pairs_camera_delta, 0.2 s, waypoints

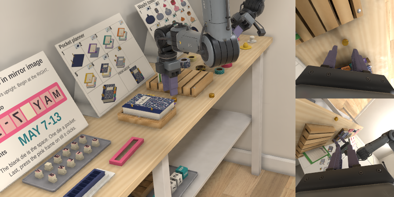R 317 -226 1808, -55 71 -43, 45 -19 -88, 20. L 84 -33 1729, 9 90 43, 45 35 -82, 42. Base. Camera 770, -9 -90 -43

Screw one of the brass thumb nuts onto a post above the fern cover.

R: position x=+0 y=+0 z=+0 rotation rx=-0.3 ry=+0.4 rz=+0.3 | L: position x=+15 y=+25 z=+19 rotation rx=+0.1 ry=+0.5 rz=+0.5 grip=-40 | base forward=+0 left=+0 turn_left=+0.0
